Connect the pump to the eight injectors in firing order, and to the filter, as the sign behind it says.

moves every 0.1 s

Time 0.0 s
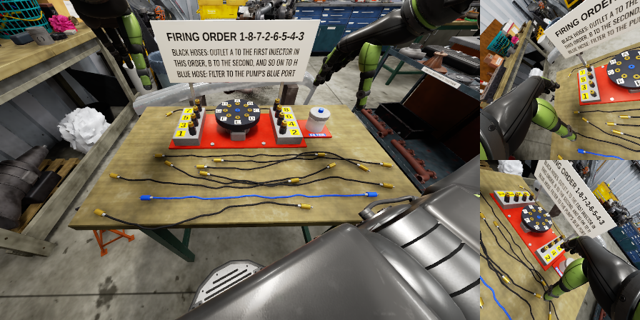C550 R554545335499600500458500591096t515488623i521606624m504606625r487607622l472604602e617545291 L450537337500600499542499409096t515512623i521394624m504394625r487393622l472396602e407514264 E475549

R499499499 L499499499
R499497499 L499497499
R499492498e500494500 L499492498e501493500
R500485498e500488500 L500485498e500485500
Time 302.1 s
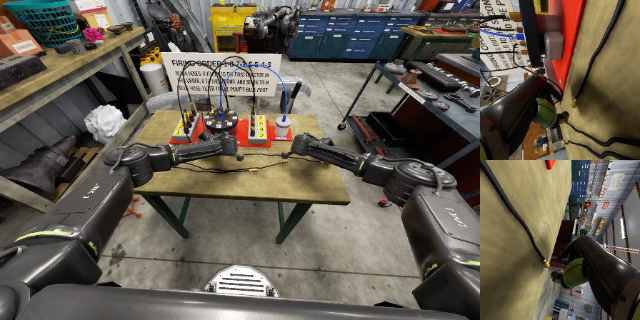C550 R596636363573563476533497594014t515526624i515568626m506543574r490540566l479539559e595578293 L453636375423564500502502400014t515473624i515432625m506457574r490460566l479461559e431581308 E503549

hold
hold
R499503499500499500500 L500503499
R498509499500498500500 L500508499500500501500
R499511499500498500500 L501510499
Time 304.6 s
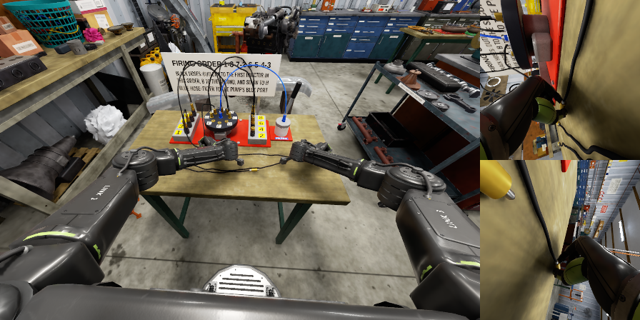C550 R595643364574564479530496595001t514535624i516559626m507543571r490540564l479540557e594582293 L454643376422563500502502400002t514465624i515440626m506457574r490460566l479461559e434584308 E503549

Rm500500497r500500497 Lt503485495i503516494
Rm500500497r500500497l501501498 Lt502485496m500500497r500500497l501500497
Rm500500497r500500497l500500498 Lm500500497r500500497
R500501498499500501500 Li502515495m500500497l501499498
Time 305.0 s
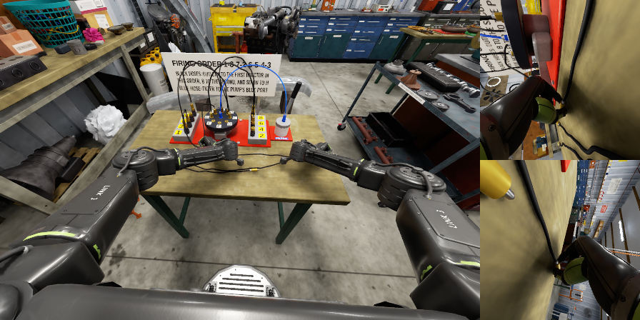C550 R595643364574563479530496595001t514535624i516559626m507544568r490540561l479540555e594582293 L454643376422563500502502400000t514464625i516440626m507456570r490460562l479461556e434584308 E503549

Rm500500497r500500497l500500498 Lm500500497r500500497l500500498
hold
Rt502513496i502484494m500500497r500501498l500501498 Lt503485494i503516494m500500497r500500497l500500498
R499500498t503522491i504476489m500501498 L500499499t504476490i505525489m500500497l500499498
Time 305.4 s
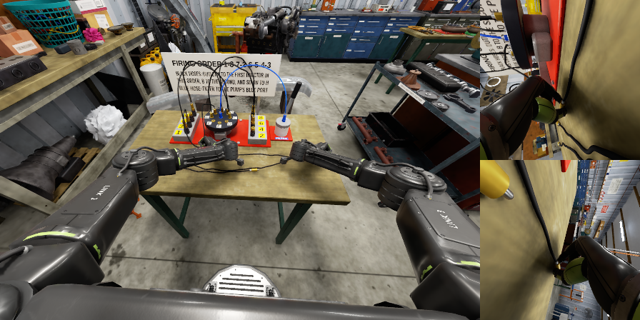C550 R595643364574564479530497595001t514535624i516559626m507544565r490540558l479540553e594581293 L454643376422563500502502400000t514464625i515440626m507456568r490460560l479460554e434584308 E503549

R499498498t504528488i506471486m500501498 L500498499t504471487i506530486m500500497r500499498
R500492499i506471486r499501499l500501499 L500494499500500499500t504471487m500500497r500499498l500499498
R501486499500500501500 L500491499501500498500t504476490i505525489
R502482500501501503500t504522491i505476489m500500499r500501499l500501499 L500490499502500496500t503484494i503516494m500499498r500499498
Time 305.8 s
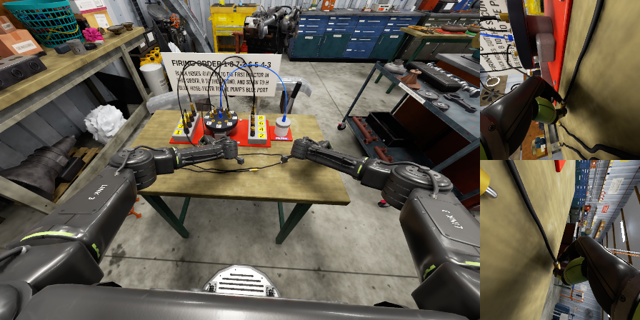C550 R596639364573565478530497595001t514536624i516558625m507545564r490541557l478542552e595580292 L454641376424565501502503400000t514463624i516441626m507456564r490459557l478459552e433583308 E503549

R502484499502501506500t503514495i503484494r500501499 L500490498503498494500t502486495i502515495l500499499
R502484499502501508500t502512496i502486495 L501489498504496492500r499499499
R502483499502502509500t502513496r500501499 L502489499504495490500r499498499
R501481499502503510500r500501499 L503488500504494487500
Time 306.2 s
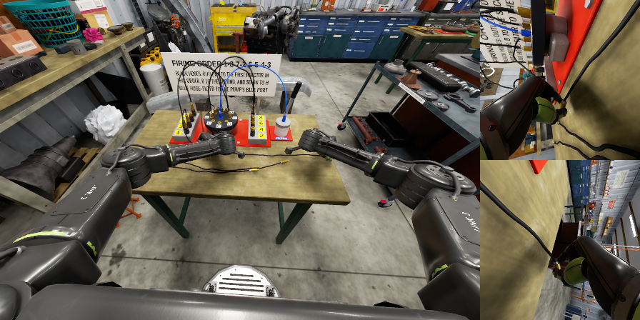C550 R596633364564574479533498594002t514535624i516558626m507545563r490542556l478542551e600577290 L455637376433574500508508401001t514464624i515440626m507455563r490457556l478458551e429582308 E503549

R501480499503504512500 L503486500504492486500
R501479500503504514500 L503485499504490485500
R502479500503504514500 L502485500504489485500
R502479500503504514500e511490493 L502486500503490485500
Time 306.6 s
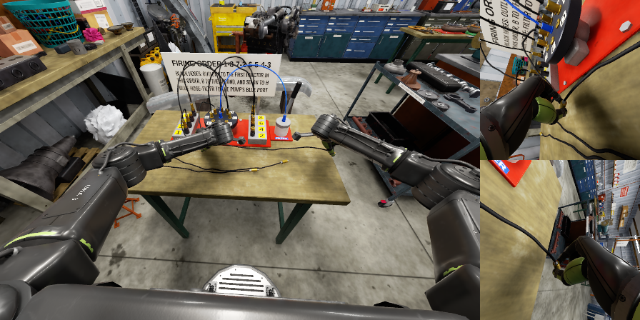C550 R597625365547586479539502592002t514535624i516558626m507545563r490543556l478542551e605573287 L458632376452587496525510404001t514464624i516440626m507455563r490457556l478458551e426581307 E503549

R502479500503504515500e510490494 L503485500503491484500
R500479500504503516500e510490494 L503484500504493483500
R499479500504503516500 L503484500505494483500
R498479500505503516500 L503484501506494483500e487497497
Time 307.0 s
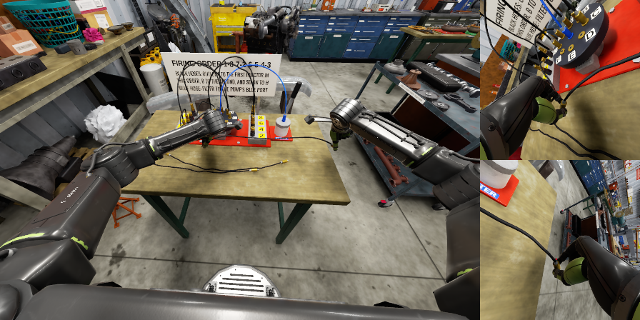C550 R596617365524595482542507590002t514535624i516558626m507545563r490543556l478542551e610569283 L460626376475597498537508408001t514464624i516440626m507455563r490457556l478458551e421580306 E503549

R497479501505503517500 L504484501506493483500
R496480502504503517500 L504483502506493484500
R495481503504503516500 L504484502506492484500
R493482503504503516500 L504485503505491485500
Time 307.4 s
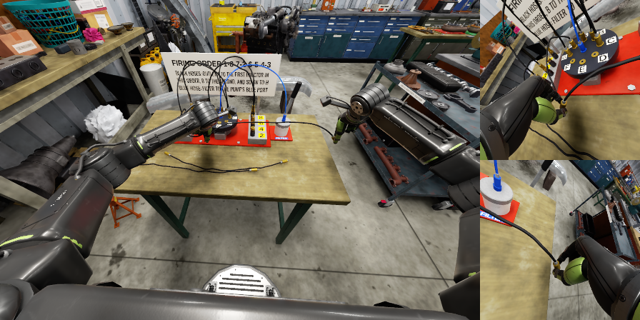C550 R593609367499599488544512589002t514535624i516558626m507545563r490543556l478542551e614567280 L463619378499600506550505413001t514464624i515440626m507455563r490457556l478458551e416580304 E503549

R492482503504504517500 L505485503505490485500
R490483504503504517500 L506484504505489486500
R488484504503503517500 L506484505505488487500
R486485505504502517500 L506485506505487487500
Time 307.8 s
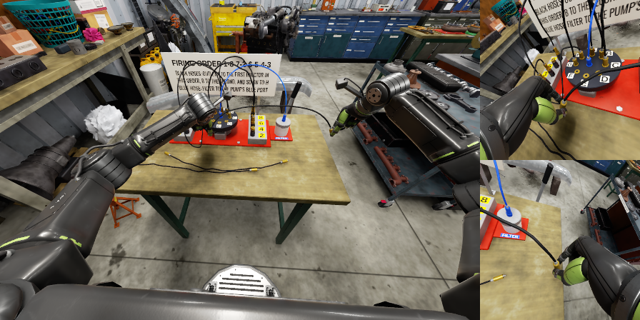C550 R588603369473596493545519587002t514535624i516558626m507545563r490543556l478542551e615567279 L467613381518597515564499423001t514464624i515440626m507455563r490457556l478458551e417581304 E503549

R484486506505502517500 L506485506505487488500
R481487506506501516500 L505485508506487489500
R479487508507501516500 L504484510506486489500
R475488510507501517500 L505485512506486490500
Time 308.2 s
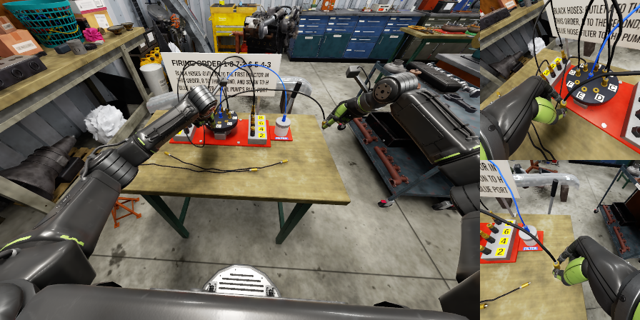C550 R579597374450586502542522588002t514535624i516558626m507545563r490543556l478542551e615569278 L470606386530591527578493438001t514464624i515440626m507455563r490457556l478458551e420581305 E503549

R469489512507500516500e494507505 L505485514505487492500e515493507
R461493514505500511500e487505513 L506486518504492495500
R454495517e478502523 L507486521502497498500
R450498518501500501500e473500527 L510490519
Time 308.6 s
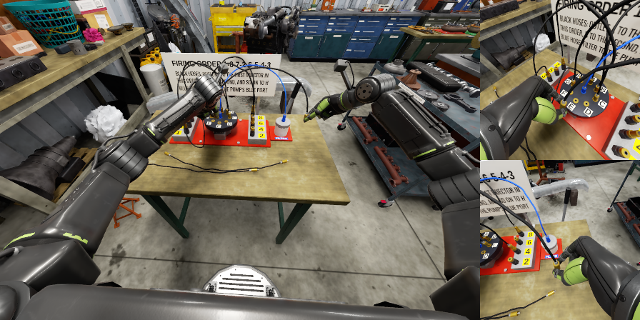C550 R561595381439579507539522589002t514535624i516558626m507545563r490543556l478542551e609572284 L473601395532588534583491446001t514464624i515440626m507455563r490457556l478458551e427578309 E503549

R448501518 L514493516500500501500
R450503516501501501500 L516496513
R450505516 L518498511501500501500
R451509517 L515501511501500501500
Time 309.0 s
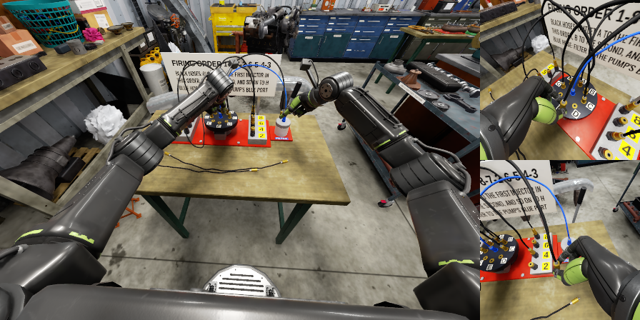C550 R542597387438578507539522589002t514535624i516558626m507545563r490543556l478542551e596572294 L480600400531589534584492446001t514464624i515440626m507455563r490457556l478458551e438573311 E503549

R452511517500500501500t502515495 L511504512
R454516518501500501500t502518494i503482493 L504511515501500501500
R457521518t503521492i504479491 L499516517502500501500
R467522514505501499500t503524491i504476490 L496517514506500499500t503484495i503516494
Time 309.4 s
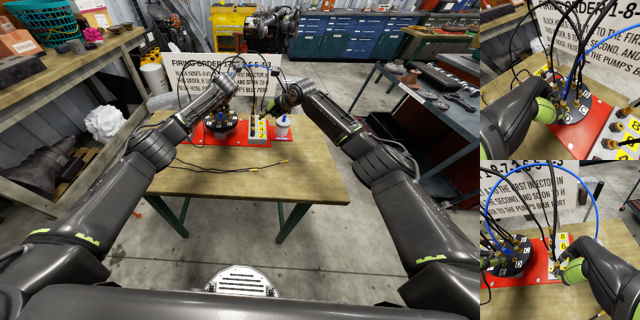C550 R520606396437577508538522590001t514535624i517558626m507545563r490543556l478542551e579574301 L483606408530588536583494445001t514464624i515440626m507455563r490457556l478458551e446571312 E503549

R478519508510501497500t504526489i505474488 L497516508509500497500t503481493i504519492
R488515503511500497500t504528488i504471486e495510499 L497514502510500497500t502485495i502515494
R492510500509500498500t505522491i502476489 L499510499509500497500i502515495
R497509499506500498500t505514495i502485494m500501499 L499509499506500498500
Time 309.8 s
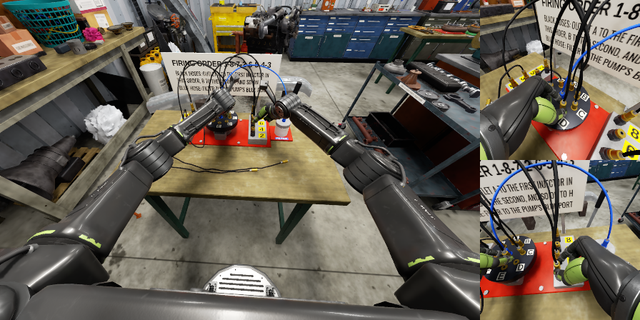C550 R515612399440578519539508592001t513536624i516558626m507545563r490543556l478542551e576578301 L482612410534581547583498445001t514464624i516440626m507455563r490457556l478458551e443578310 E503549

R498509498504500498500t505513496i502487495 L500509499504500499500
R498505499t504513496 L499506499502500499500
R499502499
hold
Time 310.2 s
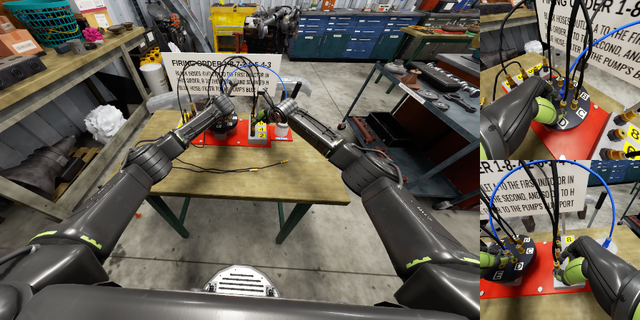C550 R515615399441578521539505592002t514535624i517558626m507546562r490543556l478542551e576580301 L482614410535580549583498444001t514464624i516440626m507455563r490457556l478458551e442581309 E503549

hold
hold
hold
hold
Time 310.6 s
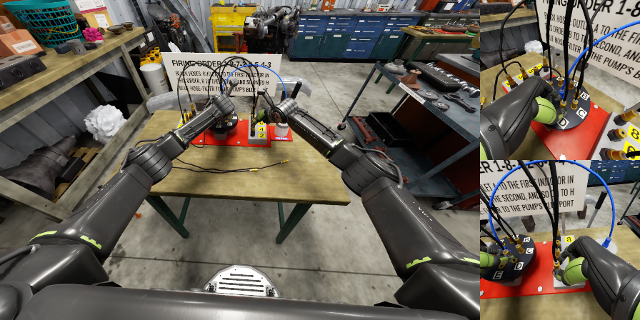C550 R515615399441578521539505592002t514535624i517558626m507546562r490543556l478542551e576581301 L482614410535580549583498444001t514464624i516440626m507455563r490457556l478458551e442581309 E503549

R501498499
hold
hold
Lt504485495
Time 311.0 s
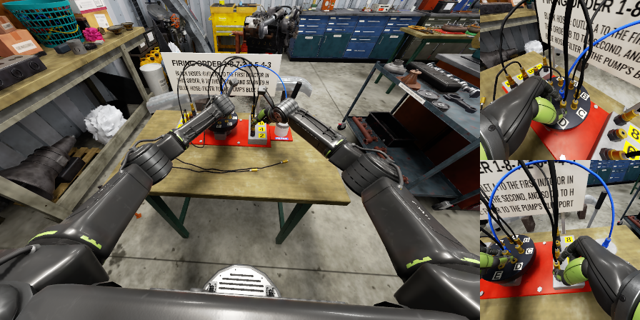C550 R515614399441578521539505592002t514535624i517558626m507546562r490543556l478542551e576580301 L482614410535580549583498444001t514464624i516440626m507455563r490457556l478458551e442581309 E503549

hold
hold
R500500497500500499500 L501499498
R500502496500500498500 L501501497501500500500
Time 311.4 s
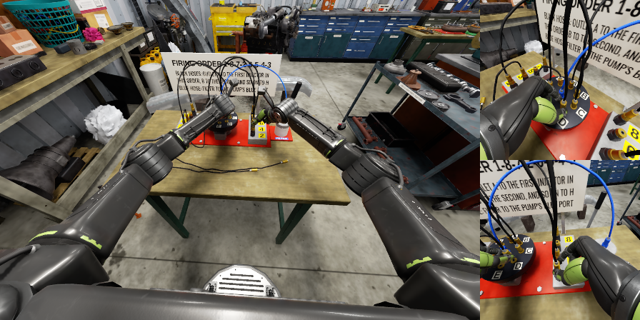C550 R515615399441578521539505592002t514535624i517558626m507546562r490543556l478542551e576580301 L482614410535580549583498444001t515464624i516440626m507455563r490457556l478458551e442581309 E503549

R500504496 L501503497
R500504498 L500505498
R500504499 L500504498
R499503499 L499503498
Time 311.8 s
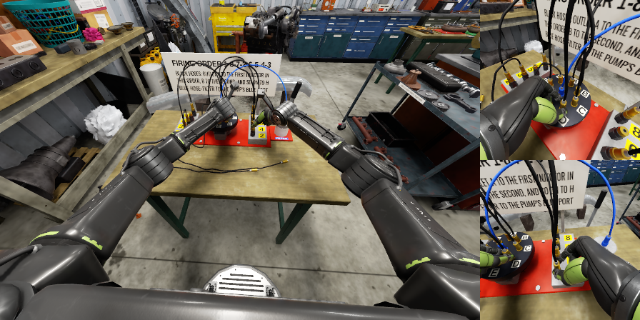C550 R515617398442579521539504592002t514535624i517558626m507546562r490543556l478542551e576581300 L483616410535580550583498444001t515464624i516440626m507455563r490457556l478458551e442582309 E503549

R499502498 L499502499
R500503498 L499503498
R500503498 L500503498
Rt504516494i502485494m500499501 Lt501483494i502517493
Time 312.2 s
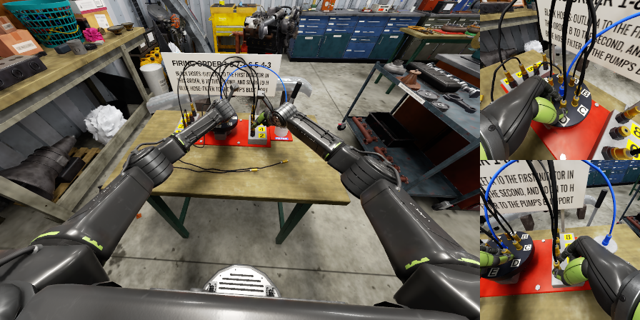C550 R515618399442579521539504592002t515535624i517558626m507546562r490543556l478542551e576582301 L483617410535579550583499444001t516464624i516440626m507455563r490457556l478458551e442583309 E503549

Rt503519493i502482493 Lt501480493i503520492
Rt504522491i503479491 Lt502477491i504523490
Rt503524490i504475489 Lt502474489i505526489
Rt503527489i505473488 Lt502472488i505528487
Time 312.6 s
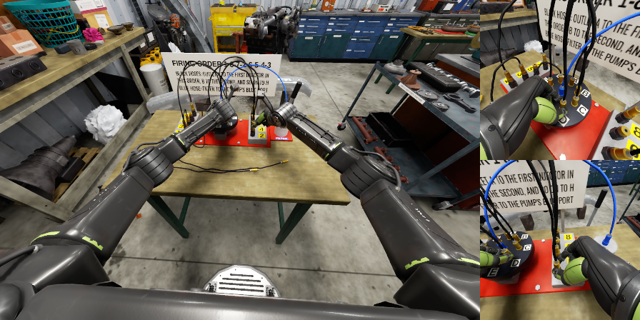C550 R515618399442579521539504592001t516536624i517558626m507545563r490543556l478542551e576582301 L483617410535579550583499444000t516463624i516441626m507455563r490457556l478458551e442583309 E503549

Rt503528488i504471486 Lt503470486i506530485
Ri505471486
hold
hold
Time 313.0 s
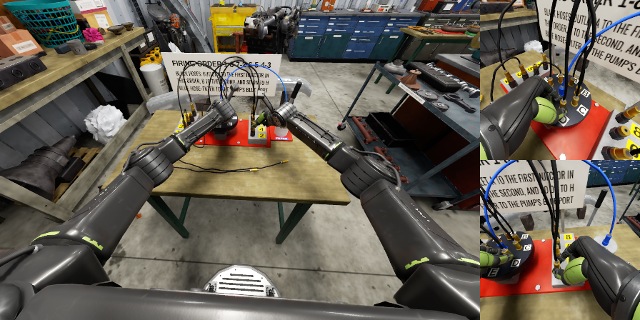C550 R515618399442579521539504592000t515536624i516558626m507545563r490543556l478542551e576582301 L483617410535579550583499444000t516463624i516441626m507455563r490457556l478458551e442583309 E503549

hold
hold
hold
hold
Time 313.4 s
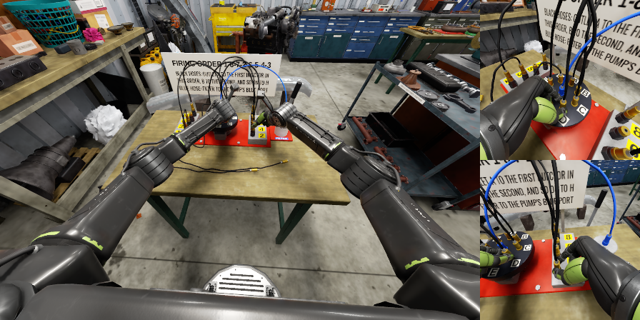C550 R515618399442579521539504592000t515536624i516558626m507545563r490543556l478542551e576582301 L483617410535579550583499444000t516463624i516441626m507455563r490457556l478458551e442583309 E503549

Lt502471487
hold
R500503498t504533483i507466481 L500502499t503466483i507535481
R500505498t504534482i507465480 L500505498t503464481i507536479
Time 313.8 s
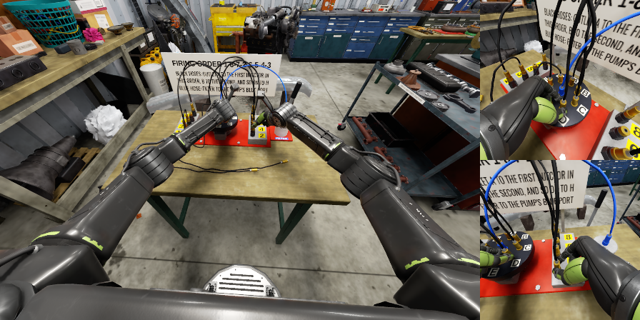C550 R515618399442579521539504592000t515537624i516559626m507545563r490543556l478542551e576582301 L483618410535579550583499444000t515463624i516441626m507455563r490457556l478458551e442583309 E503549

R500508498 L500507498t504464481
R500510498i507464480 L500509498i507537479
R500511498t504533483 L500510498
R500512498 L500512498
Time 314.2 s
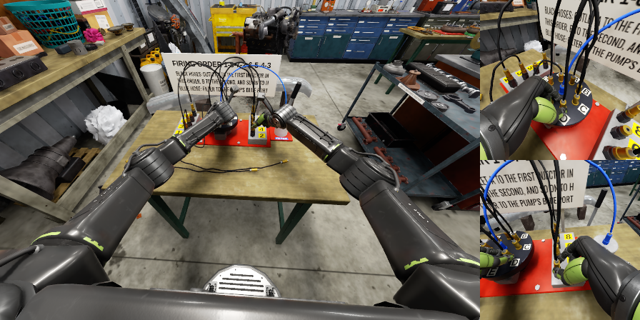C550 R515620399442578522539504592000t516537623i516559626m507545563r490543556l478542551e576583301 L483619411535579551583499444000t515463624i517441626m507455563r490457556l478458551e442583309 E503549

R500513498 L500511499
hold
hold
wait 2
R500504498t501521492i503477490 L500504499t501477491i503524490
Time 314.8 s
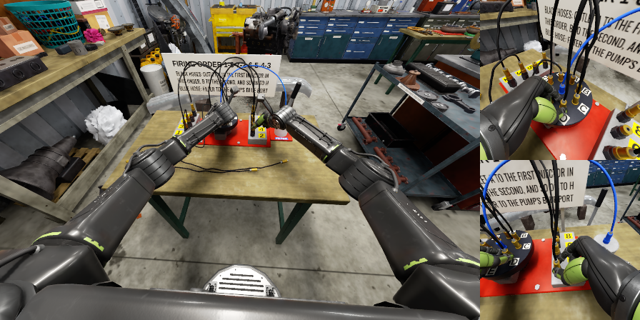C550 R515620400442578522539503592000t516537624i516559626m507545563r490543556l478542551e575584301 L483620411535579551583499444000t516463624i517441626m507455563r490457556l478458551e443584310 E503549

R500500498t500504499i500496499 L500499499t500496499i500504499e500495502
R499499498t500498500i499502500 Lt500502500i499498500
Rt500497500i496504500 L500499499t501503500i499496500
R500498498t501493500i499506500m500500502r500499501l500499501 L500499498t501508500i500493500m500500502r500501501l500501501
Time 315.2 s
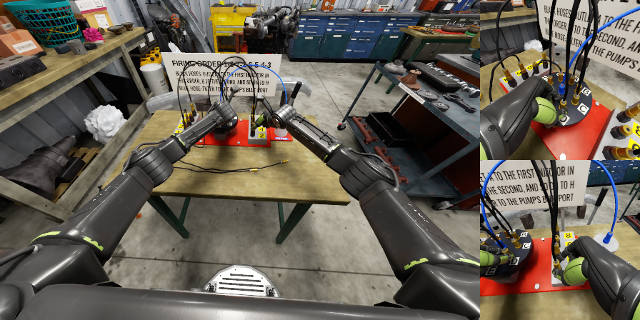C550 R515620398442579521539504592004t515534624i517562626m507545563r490543556l478542551e575583300 L483619410535579550583498444003t515465624i516438626m507455563r490457556l478458551e442583309 E503549

R500497498t500493500i498505499m500499506r500497503l500500503 L500497498t500508500i499494499r500501502
R500493498i498503499r500498506l500499504 L500494498t499507500m500500506r500502506l501502505
R500490498t500498500m500500506l501497504 L499490498t499502500i498500500m500500506r500501504l501501503
R500487498i500499500r500500503l501498505 L499487498m499500506r501503504l501501506
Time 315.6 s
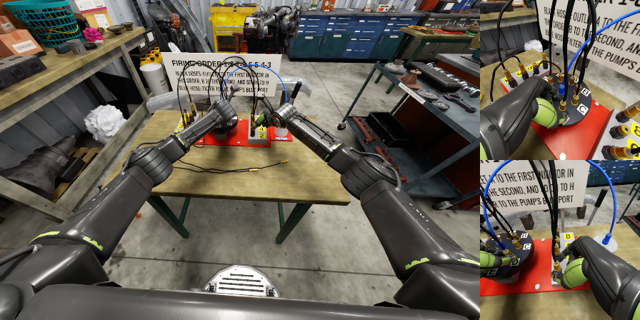C550 R515618398442579521539504592012t515528624i515566625m507544569r490540561l478540555e576583300 L483618410535580550583498444014t515473624i515433625m507456568r490459560l478460554e441582309 E503549

R500486498t500498500i500501500m499501503r500500502l500500503 L499486497t500501500i499500500r500501505
R505488497m499500502r500500502l500500503 L496489493l500501504
R510492495m500500502r500500502 L491493487m500500502l500500502
R514494492m500500502r500500502e515497496 L487495482500500501500r500500502
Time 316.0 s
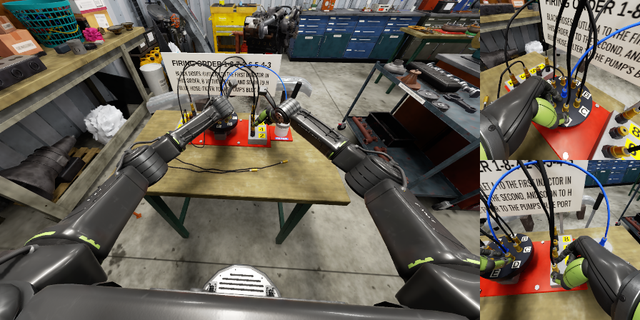C550 R518614397443579521539504592014t515526624i515567625m506544572r490540563l478539559e579581300 L481614407535580550583499444014t515474624i515433625m506456572r490460565l478461559e437582308 E503549

R516495489500499499500m500500502r500500502 L484495478500501502500m500500502r500500501l501500501
R517496488501498494500r500500502 L481496476499504506500
R515498487501496489500 L479495476498508511500m500500501e469498493
R514499486501495486500 L478497477497510514500m500501501
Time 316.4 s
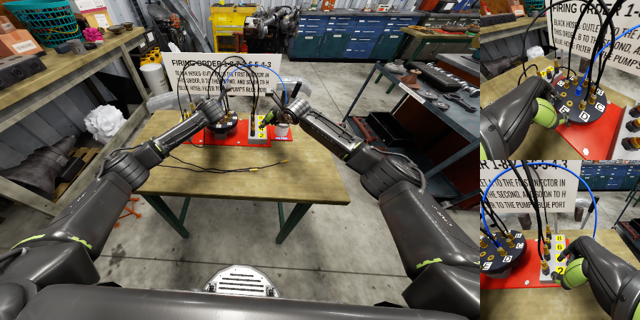C550 R525612393449583520537500593014t515526624i515567625m506544574r490540566l478539559e586579297 L473612398530583547580505440015t515474624i515432625m506456573r490460566l479461560e424584305 E503549

R513500486501495485500 L477497478497510514500
R512502486501495485500 L478499479497510514500
R511502487501495485500 L478499481498511515500
R510503487501495485500 L478500482498511515500
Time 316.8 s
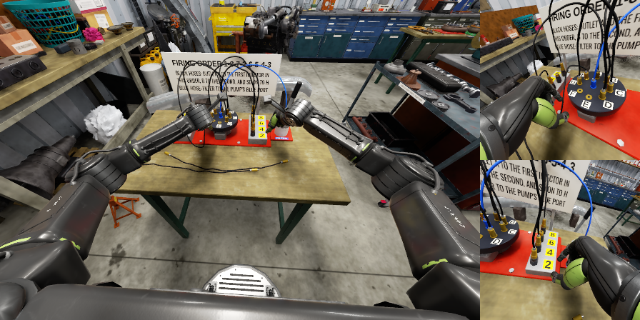C550 R531614387467593519528491595014t515526624i515567625m506544574r490540566l478539559e591577296 L463612389518590540566519428014t515474624i515432625m506457574r490460566l479461560e412582301 E503549

R509503487501495485500 L478501483497510515500
R509504487501496484500 L478502485497510515500
R508505487501496484500 L479502487497510515500e481490492
R507505487500495485500 L479503488497510515500
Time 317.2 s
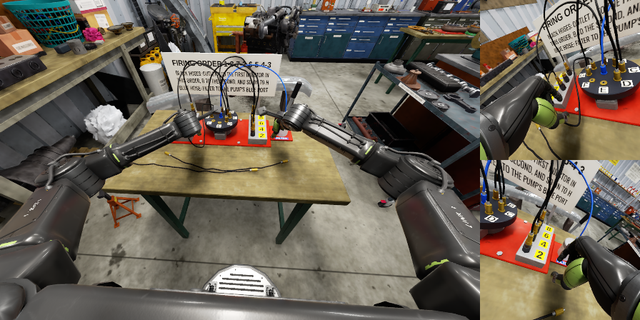C550 R536616382488598519519484597014t515526624i515567625m506544574r490540566l478539559e593576295 L453613382502594534549529418014t515474624i515432625m506457574r490460566l479461560e402579297 E503549

R507505488500495485500e502493501 L480503489497510515500
R508506489500495485500 L480504490497510515500
R507507488500495485500 L480505491497510514500
R506506488500496485500 L480506493497510514500
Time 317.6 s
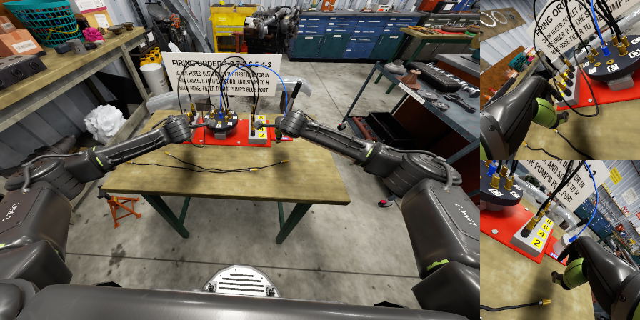C550 R540619378509598519507480598014t515526624i515567625m506544574r490540566l478539559e595574295 L443615378487594531529533410014t515474624i515432625m506457574r490460566l479461560e395576292 E503549

R506506489500496485500 L480506493497509515500
R506507490499495485500 L480507494497509515500
R506508490499495485500 L481508495496510515500
R505507490499496485500 L482508496496510514500
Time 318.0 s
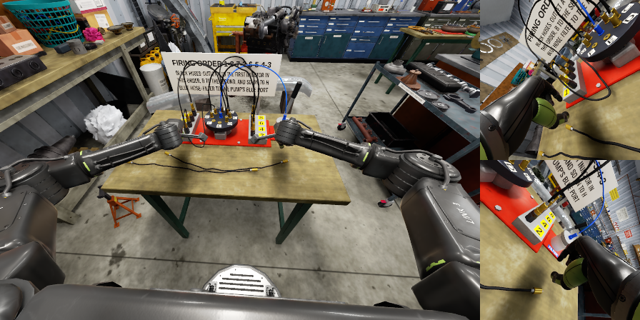C550 R543622374530593520496481598014t515526624i515567625m506544574r490540566l478539559e594573296 L434619376470591529507533406014t515474624i515432625m506457574r490460566l479461560e390574289 E503549

R505507490499496485500 L482508497497510514500
R506508491498495486500e496497503 L482509498497510515500e494494495
R506509491498495486500e496497503 L483510498496510515500
R505508492499495486500e495499503 L484510499496510514500
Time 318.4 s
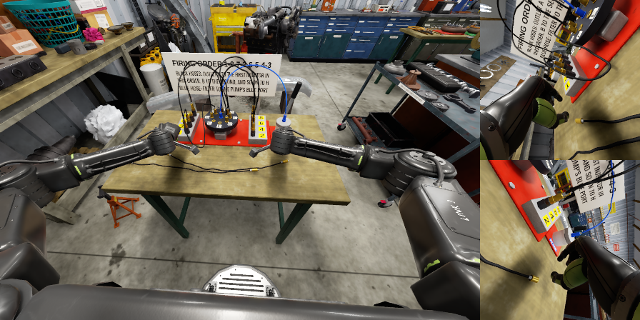C550 R546625370548585521485485598014t515526624i515567625m506544574r490540566l478539559e593573297 L425623375455584530486527405014t515474624i515432625m506457574r490460566l479461560e387572286 E503549

R505509491499495486500e494501503 L484512499496510515500
R504509492498495486500 L485512500496510515500
R504510493498496486500 L487512500496510514500
R504510495499496488500 L489512501497509512500
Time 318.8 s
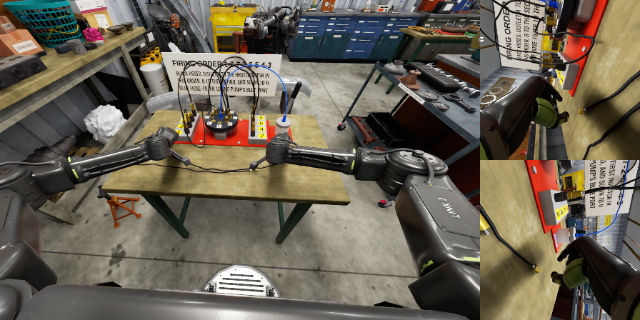C550 R548629368562575523476490597014t515526624i515567625m506544574r490540566l478539559e590573298 L419628376444576532469517406014t515474624i515432625m506457574r490460566l479461560e386572284 E503549

R503509495499496490500 L492511501497508511500
R503508496499497492500 L494509500498506509500
R502506497499498493500 L496507500498505508500
R502505498499499496500 L498506499498505507500
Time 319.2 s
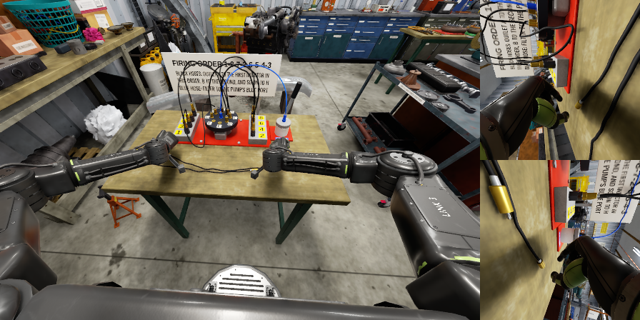C550 R549633366571566525470495595014t515526624i515567625m506544574r490540566l478539559e588575299 L414633376437568536457508410014t515474624i515432625m506457574r490460566l479461560e386573284 E503549

R501505498500499498500 L499505500499504505500
R501506498 L499505499499503504500
R501506498 L500505499
L501503499500501501500
